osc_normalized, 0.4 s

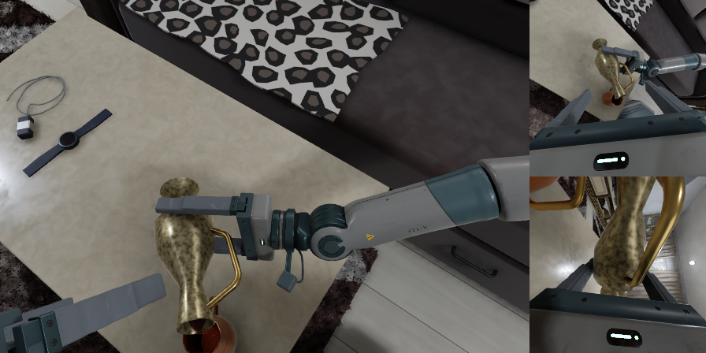R 575 354 633, 24 97 -9, 26 2 96, 100. L 435 393 808, 35 -47 -81, -5 -87 48, 128. Camera 349 226 1206, 45 -6 -89, -17 -99 -2

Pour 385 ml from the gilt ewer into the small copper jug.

[0.007, 0.000, 0.021, 0.002, -0.025, 0.002, -0.40, 0.000, 0.000, 0.000, 0.000, 0.000, 0.000, -1.00]
